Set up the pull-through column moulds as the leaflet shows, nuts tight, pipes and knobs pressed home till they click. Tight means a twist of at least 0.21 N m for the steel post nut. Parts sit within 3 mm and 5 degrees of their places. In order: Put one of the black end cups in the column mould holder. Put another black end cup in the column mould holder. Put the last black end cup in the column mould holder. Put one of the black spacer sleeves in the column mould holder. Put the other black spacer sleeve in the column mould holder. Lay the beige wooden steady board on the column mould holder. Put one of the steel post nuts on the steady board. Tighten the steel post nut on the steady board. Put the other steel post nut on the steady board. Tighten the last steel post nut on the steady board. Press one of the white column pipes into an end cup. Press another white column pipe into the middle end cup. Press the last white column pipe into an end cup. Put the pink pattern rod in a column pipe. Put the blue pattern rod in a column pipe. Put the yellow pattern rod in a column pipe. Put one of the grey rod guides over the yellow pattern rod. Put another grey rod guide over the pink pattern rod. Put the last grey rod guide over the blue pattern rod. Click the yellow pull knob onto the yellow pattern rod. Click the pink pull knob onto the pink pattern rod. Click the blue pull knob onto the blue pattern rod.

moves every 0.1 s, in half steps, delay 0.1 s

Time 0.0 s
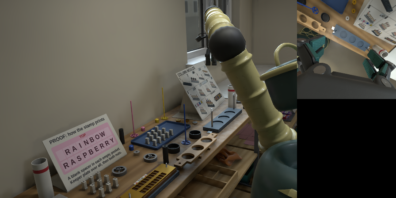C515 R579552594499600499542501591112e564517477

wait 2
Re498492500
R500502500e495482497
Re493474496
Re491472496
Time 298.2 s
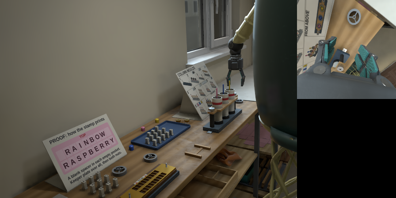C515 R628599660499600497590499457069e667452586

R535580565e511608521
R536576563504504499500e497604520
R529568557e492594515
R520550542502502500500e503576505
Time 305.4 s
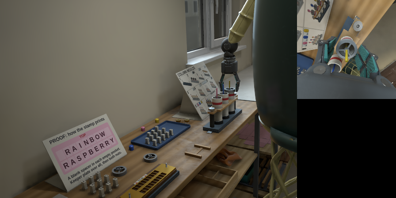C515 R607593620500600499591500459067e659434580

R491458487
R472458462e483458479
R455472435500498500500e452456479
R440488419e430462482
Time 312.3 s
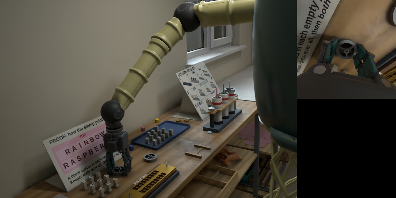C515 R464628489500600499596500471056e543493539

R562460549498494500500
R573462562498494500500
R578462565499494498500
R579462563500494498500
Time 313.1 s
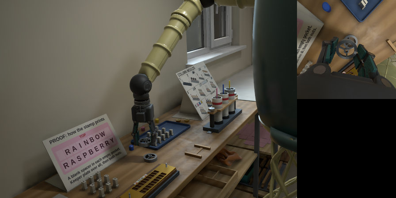C515 R492610512499600499598501479056e566470562

R580462566499494498500e579456545
R578462565500494498500e586458544
R578462565500494498500e589460541
R580462566500494498500
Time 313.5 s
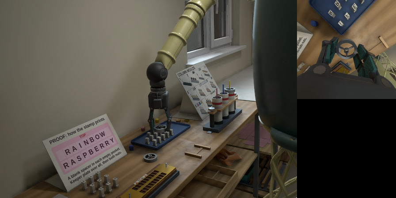C515 R509602526499600499599500483056e584460572

R580462566500494498500
R578462565500492498500
R579462563500492498500
R578462565500494498500
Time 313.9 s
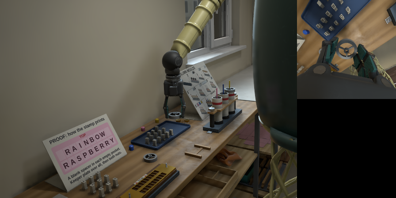C515 R526594540499600499599500489056e604452579

R578462565500494498500
R578462565500494498500
R578462565500494498500
R578464565500494498500
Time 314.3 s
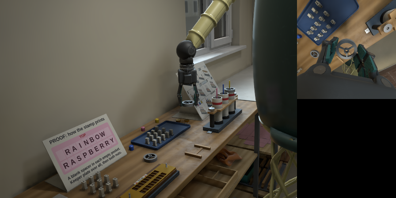C515 R541587553499600499600500493056e628446583

R578462565500494498500
R578462565500494498500
R579464563500494498500
R577474563500494498500
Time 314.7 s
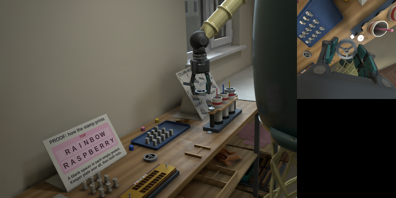C515 R560577568500600499600500498056e652443584

R574486560500494498500
R563498553500494498500
R549504543500496498500
R535506532500496498500
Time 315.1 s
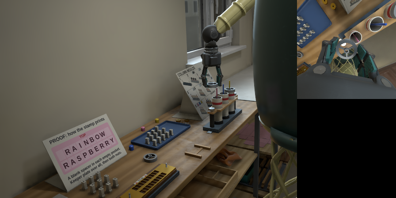C515 R576574581500600498600500503056e672444582

R526504521
R515504512
R509502506
R503502503
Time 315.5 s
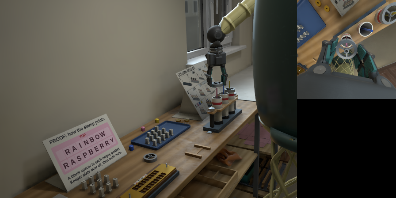C515 R582575586500600498600500505056e679446581

hold
hold
hold
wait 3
R497512497501500502500
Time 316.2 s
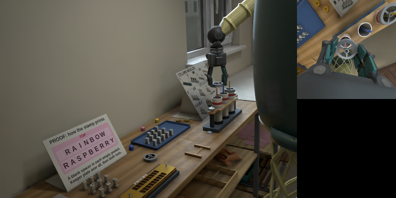C515 R583575587500600498600500505056e679446581

R495524495
R495528497
R496524499
R499534498
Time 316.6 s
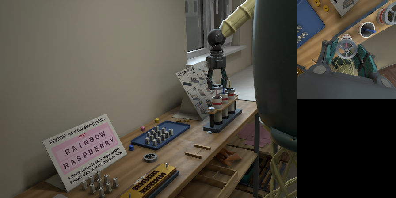C515 R582579586499600499600501505056e677448582

R500544498
R500544498
R500536500
R500528498
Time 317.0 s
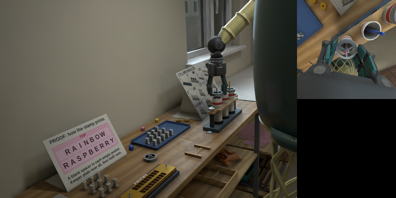C515 R582588586499600499600501505056e673451585

R500522498
R500514500
R498506500
hold
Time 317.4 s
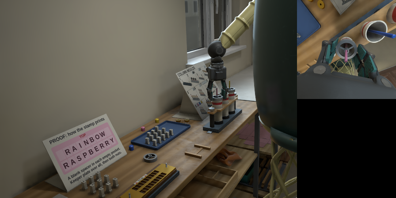C515 R582593586499600499600501505056e671454586

hold
R500502498500500502511
hold
hold
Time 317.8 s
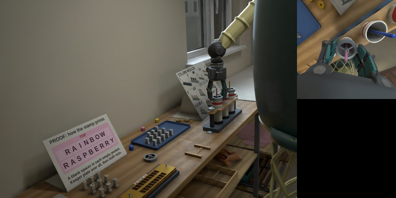C515 R582593586499600500600501505056e671454586

hold
R498494500
R497476495
R495458488500502500500
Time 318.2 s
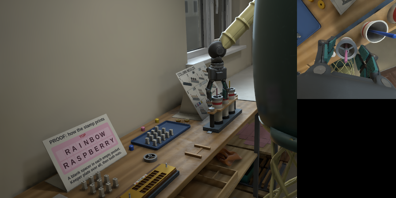C515 R582593586499600499600501505067e672454586

R483458463500510500500
R467470434500518500500
R456492415499522498500
R448508411499524498503
